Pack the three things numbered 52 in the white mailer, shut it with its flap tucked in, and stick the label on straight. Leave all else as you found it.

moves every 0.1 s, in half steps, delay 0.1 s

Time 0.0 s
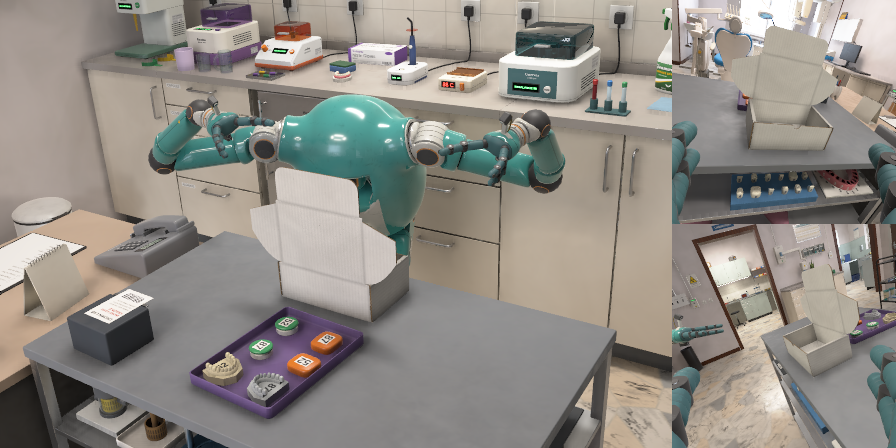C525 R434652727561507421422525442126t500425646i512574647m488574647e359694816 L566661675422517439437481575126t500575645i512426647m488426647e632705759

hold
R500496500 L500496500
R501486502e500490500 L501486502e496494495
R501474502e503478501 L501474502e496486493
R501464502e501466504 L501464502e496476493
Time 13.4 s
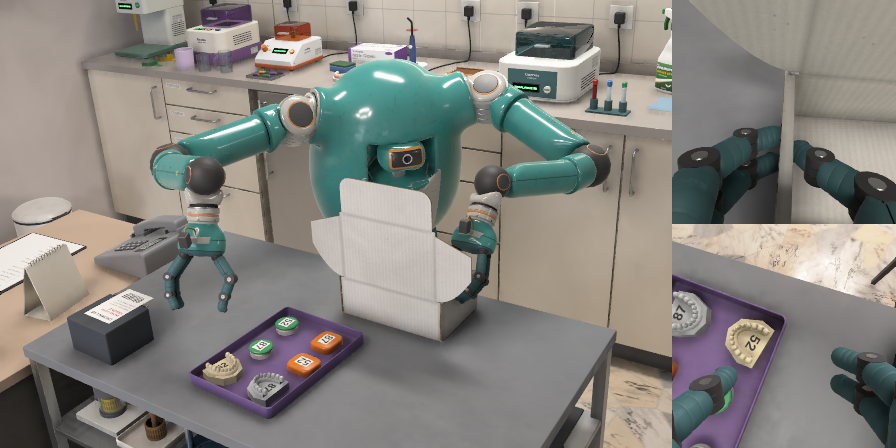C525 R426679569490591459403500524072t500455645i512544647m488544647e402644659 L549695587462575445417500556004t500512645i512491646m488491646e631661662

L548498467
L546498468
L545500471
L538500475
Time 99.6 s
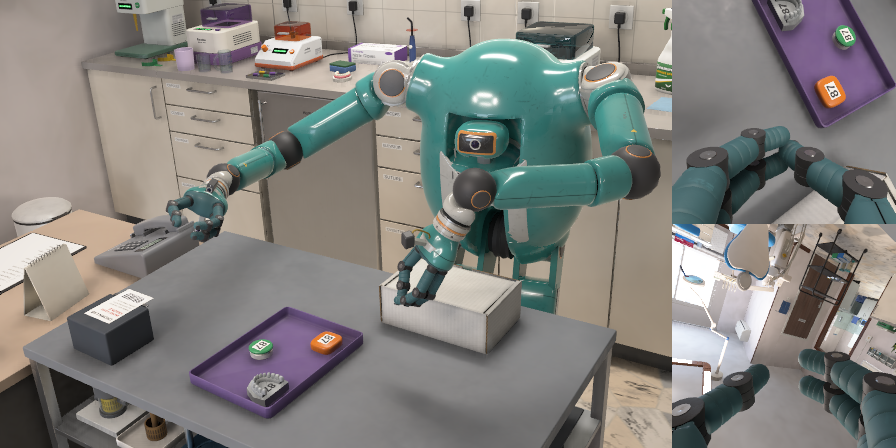C525 R419651591483501402587548485022t500480646i512519647m488519647e459660716 L520677557449586503464475590000t500505644i512496646m488497646e622631575

R447580543547504560500e502500514
R444576548547504554500e502500514
R443570552547504546500e502502512
R446568553545504540500e504504511
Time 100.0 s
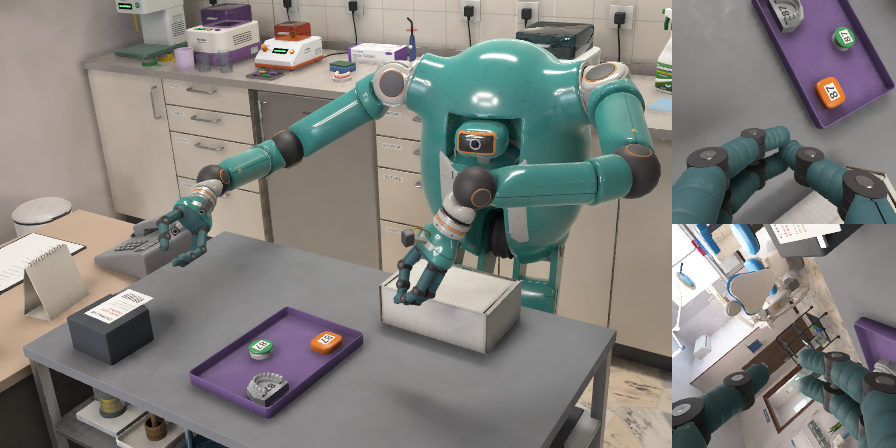C525 R407668601474526407558581507022t500480646i512519647m488519647e460660719 L520677557448586503464475590000t500505644i512496646m488497646e622631575

R449554550539504536500e503502510
R455542548533504529500e502500508
R462540544531504524500e502502508
R469528535525504519500e502500506
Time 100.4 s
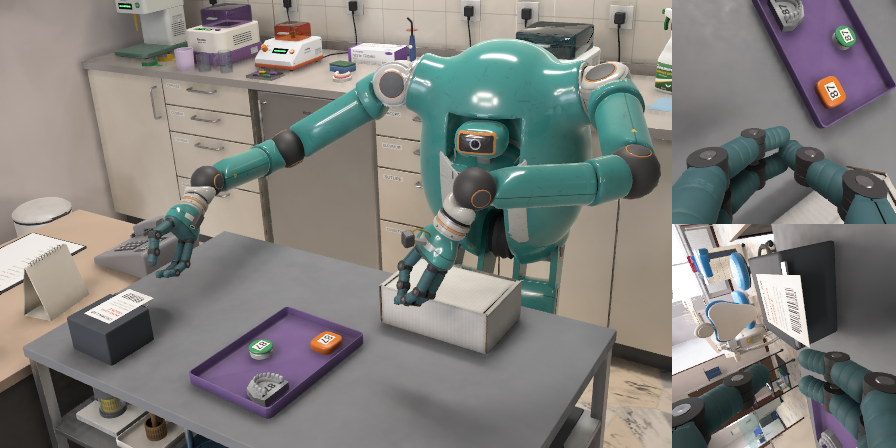C525 R397680612462544418537588530022t500480646i512519647m488519647e460661722 L520677557448586503464475590000t500505644i512496646m488497646e622631575

R477522526517504513500e501502504
R485510518511502507500e501500502
R494506508
hold
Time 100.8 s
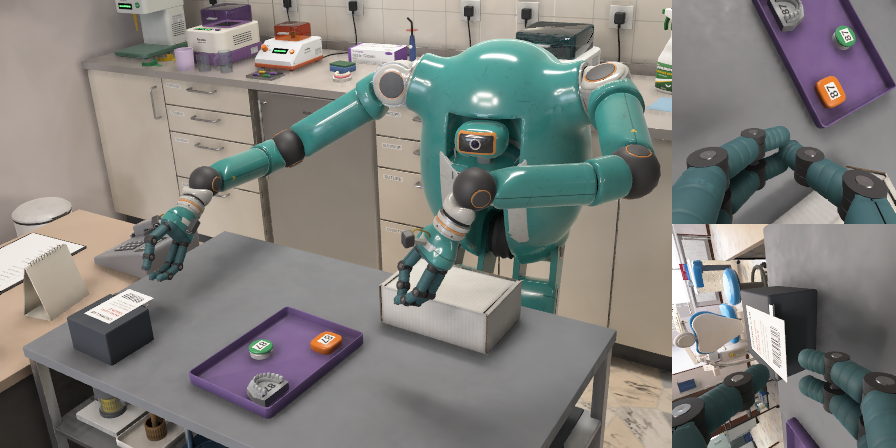C525 R392685617457550425530587540022t500480646i512519647m488519647e461661723 L520677557448586503464475590000t500505644i512496646m488497646e622631575

R500500500500500500500
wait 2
R498504494497500503500
R498510488492500507500
R495516478485498511500
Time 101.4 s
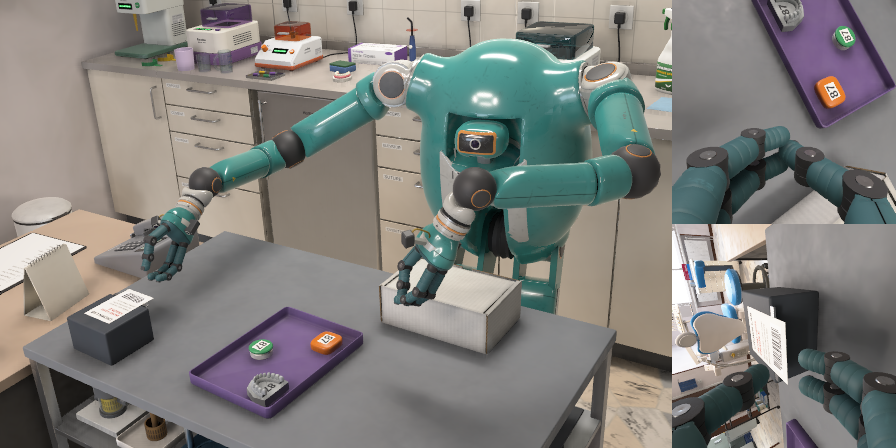C525 R392685617456548424529588539022t500480646i512519647m488519647e461661722 L520677557448586503464475590000t500505644i512496646m488497646e622631575

R493522471480498515500
R489522468480498515500
R490518470483498512500
R489512474486498509500
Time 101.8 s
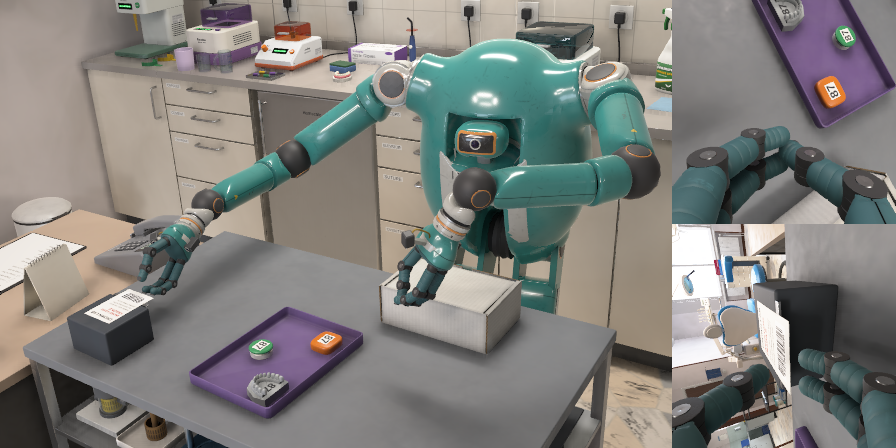C525 R390689610453533418519594527022t500480646i512519647m488519647e464667718 L520677557449586503464475590000t500505644i512496646m488497646e622631575

R486508477488500508500
R484504482492502507500e500502473
R487502485495500504500e505508475 Lt500499499
R492502490497500503500
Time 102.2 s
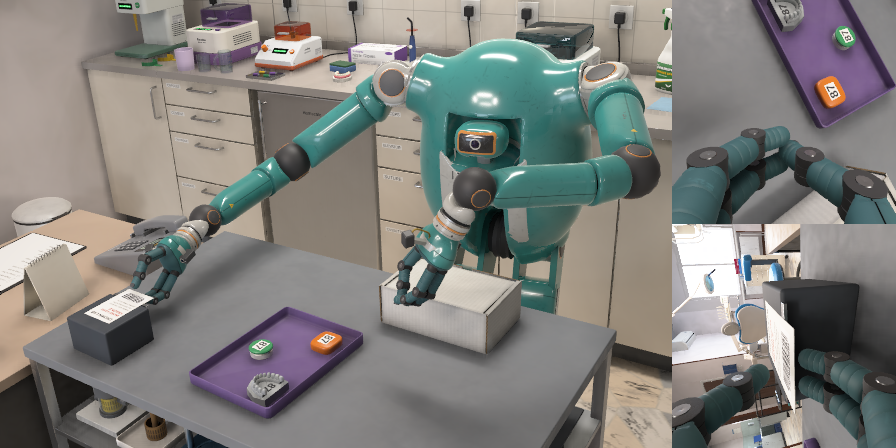C525 R387690606451524416514597519022t500480646i512519647m488519647e463667713 L520677557449586503464475590000t500505644i512496646m488497646e622631575

hold
R500498500
Rt500502500i500499500m500499500
Rt500506500i500495500m500495500
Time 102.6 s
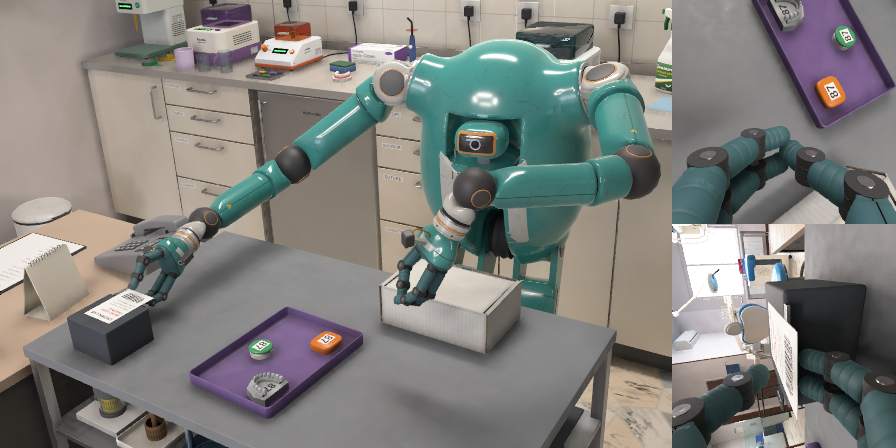C525 R386690605451522416513598518022t500480646i512519647m488519647e464667711 L520677557448586503464475590000t500505644i512496646m488497646e622631575

hold
Rt500506500i500495500m500495500
Rt500506500i500495500m500495500
Rt500506500i500495500m500495500 Lt500498500
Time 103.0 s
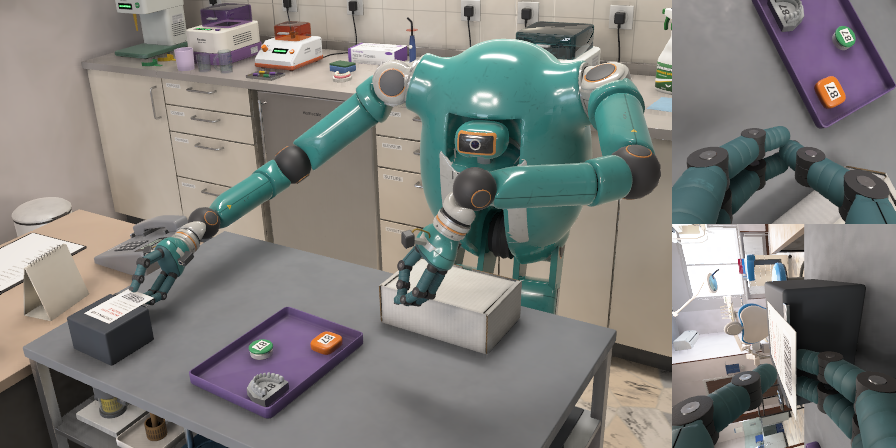C525 R386690605451522416513597518010t500487646i512514647m488514647e464667711 L520677557448586503464475590000t500505644i512496646m488497646e622631575

Rt500506500i500495500m500495500
Rt500505500i500495500m500495500
Ri500495500m500495500
Ri500497500m500497500
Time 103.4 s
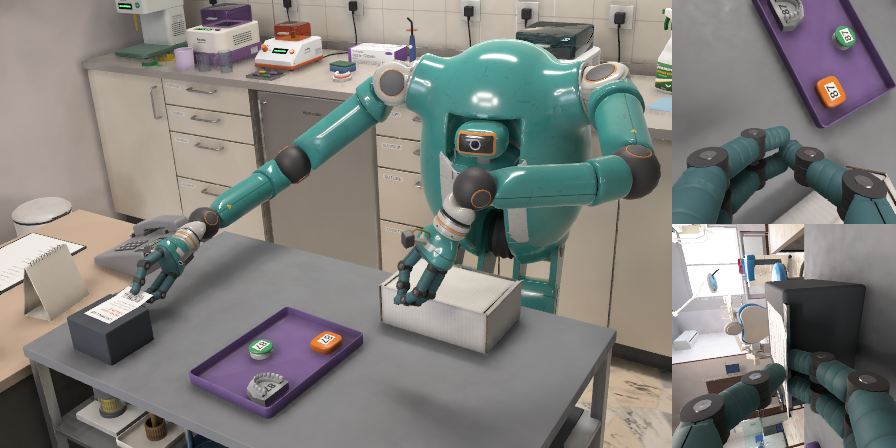C525 R386690605451522416513597518000t500493646i512509647m488509647e464667711 L520677557448586503464475590000t500505645i512496646m488497646e622631575

Rt500507496i500496498m500496498
Rt500513493i500493496m500492496
Rt500516491i500490494m500489494
hold
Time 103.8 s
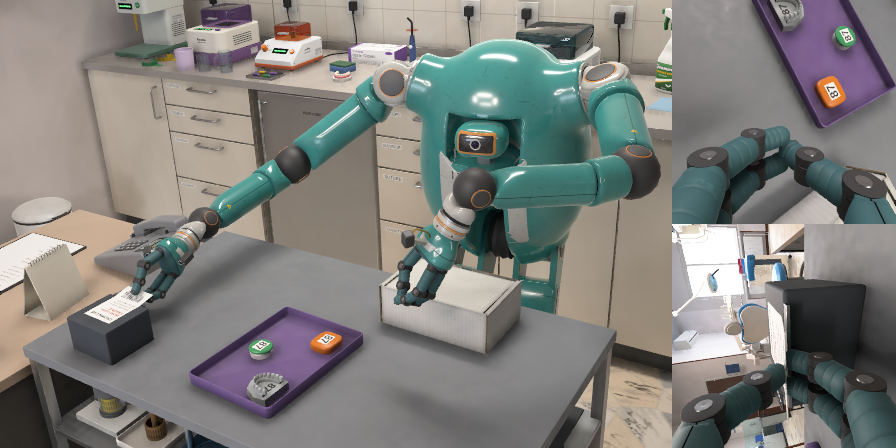C525 R386690605451522416513597518000t500495645i512507646m488507646e464667711 L520677557448586503464475590000t500505645i512496646m488497646e622631575

Ri500489495
Rt500514493
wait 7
R504498505
R507496508499500498500
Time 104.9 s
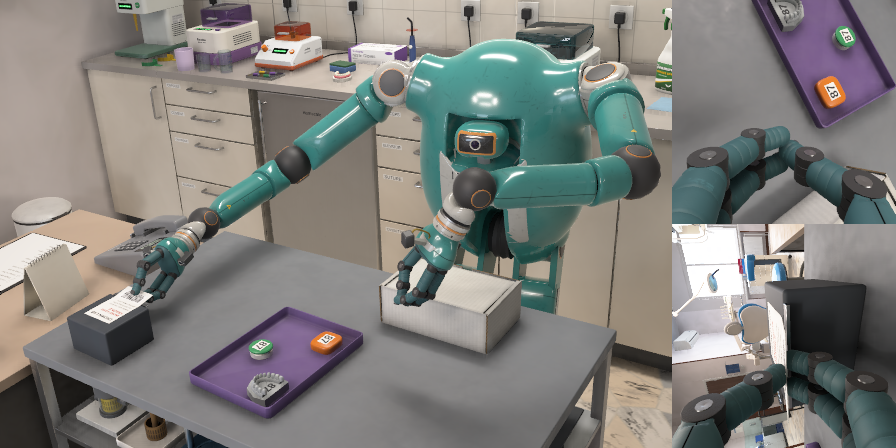C525 R386690605451522416513597518000t500495645i512507646m488507646e464667711 L520677557448586503464475590000t500505645i512496646m488497646e622631575

R512492517501500497500
R513486521503500497500
R516476522506500494500
R518466523508500493500
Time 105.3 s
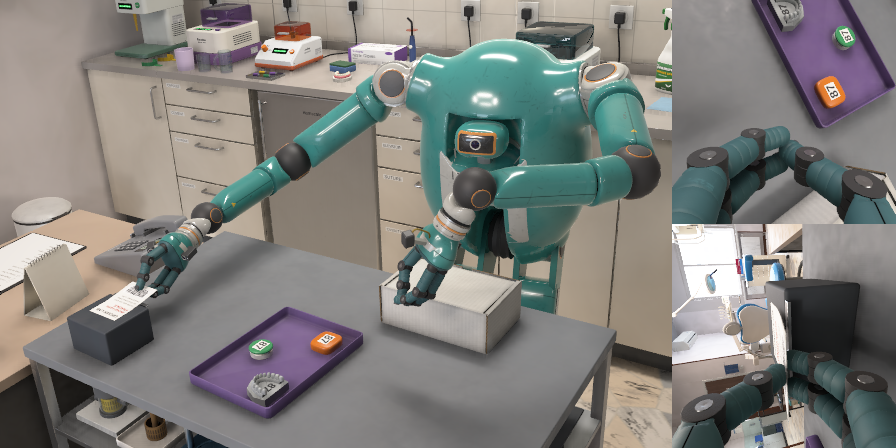C525 R388689608451524416514597519000t500495645i512507646m488507646e464667715 L520677557448586503464475590000t500505645i512496646m488497646e622631575

R518454523510500492500 Lm500501500
R519446519510500492500
R520436508512500492500 Lt500499499
R521430501514500491500
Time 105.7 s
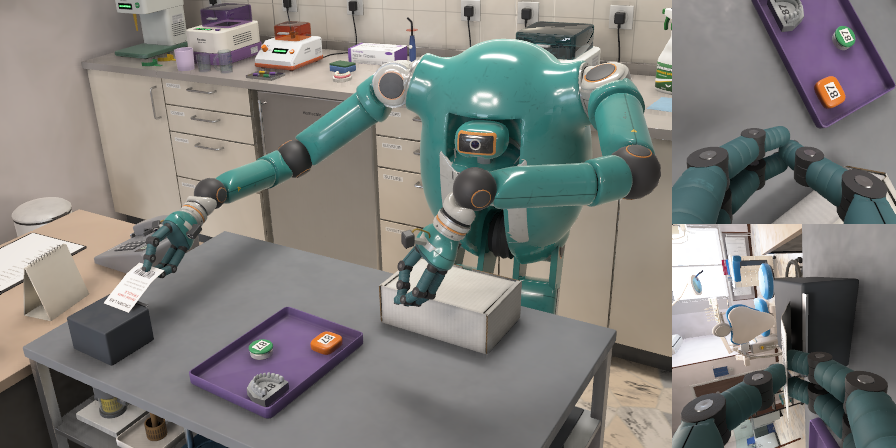C525 R393679613453532418520595526000t500495645i512507646m488507646e464667721 L520677557448586503464475590000t500505645i512496646m488496647e622631575

R522426495514500491500
R519430494512500492500 Lt500498499
R515446495508500493500
R510466497507500496500
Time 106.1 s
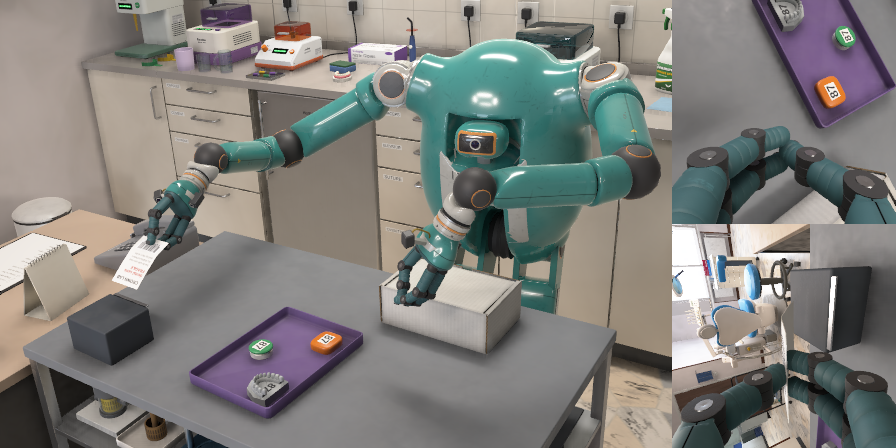C525 R398663612456544422526590536000t500495645i512507646m488507646e459658721 L520677557448586503464475590000t500505644i512496646m488497647e622631575

R506486498
R502494499 Lm500502499
hold
hold
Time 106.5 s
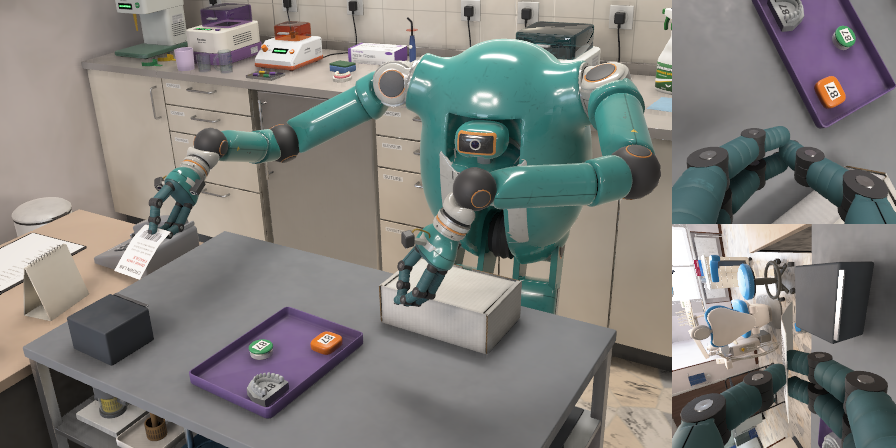C525 R399660612456547423528588538000t500495645i512507646m488507646e458656720 L520677557448586503464475590000t500505644i512496646m488497647e622631575

L500490500
L500480500
L500466500
L500458500
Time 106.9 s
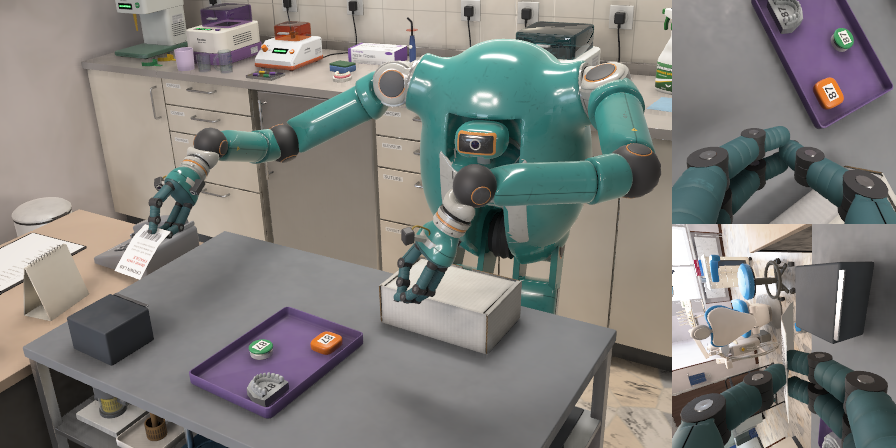C525 R399660612456546423528588538000t500495645i512507646m488507646e458656720 L520675557448586503464475590000t500505644i512496646m488497646e622630575

L500462500
L500476500
L500486500
hold
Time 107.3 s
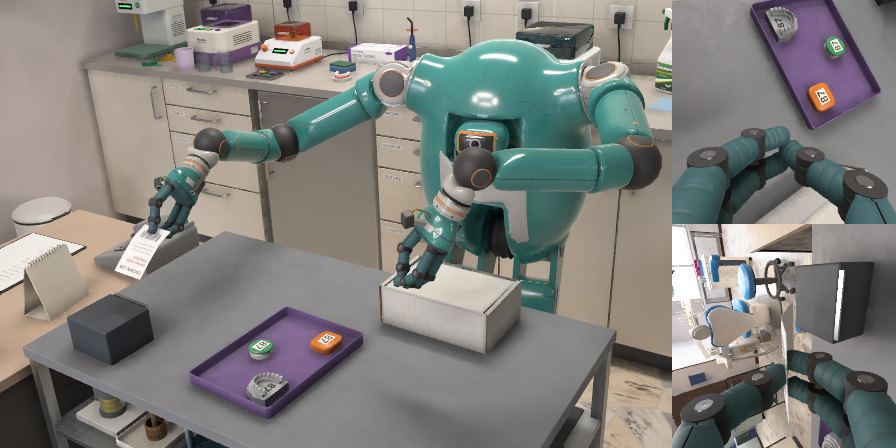C525 R399660612456546423528588538000t500495645i512507646m488507646e458656720 L520668557449586503464475590000t500505644i512496646m488497646e622626574

hold
hold
B499501499
B498503497
B498507495
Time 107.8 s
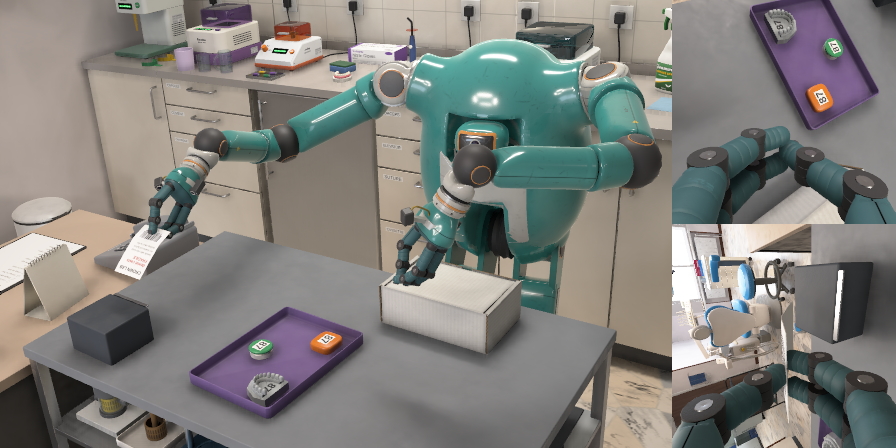C525 R399660612456547423528588538000t500495645i512507646m488507646e458656720 L520667557449586503464475590000t500505644i512496646m488497646e622626574

B497510492
B495514489
B493517486
B492520483
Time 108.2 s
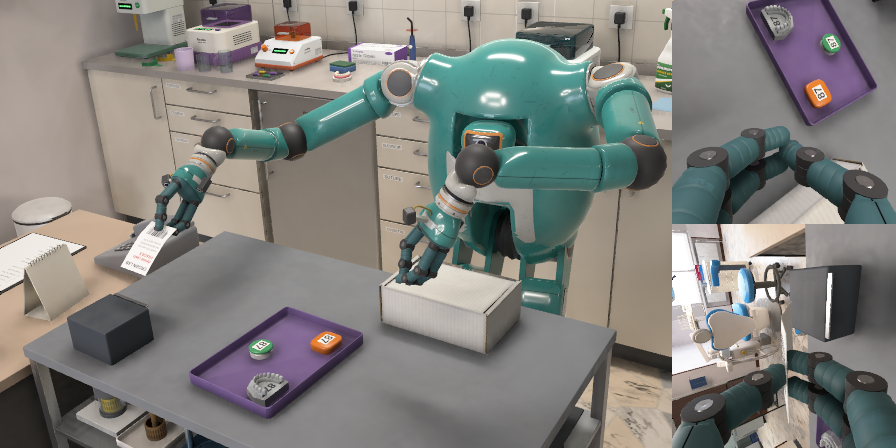C525 R402660617454547424529588537000t500495645i512507646m488507646e463656723 L522667558449586505467475591000t500505644i512496646m488497646e624626573

B492522481
B491525479
B490528477
B489530474
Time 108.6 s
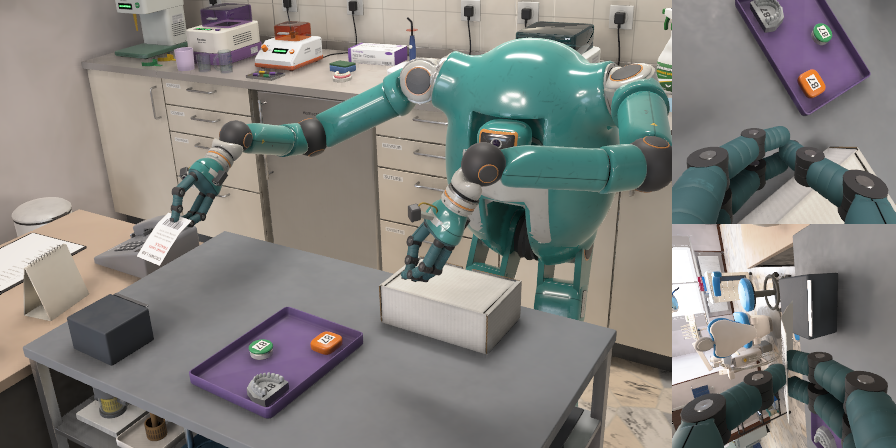C525 R409660627450546427531588535000t500495645i512507646m488507646e475656728 L525667561449586508472475593000t500505644i512496646m488497646e627626570

B488532473
L500500500 B487534471
B487536470
B487537469
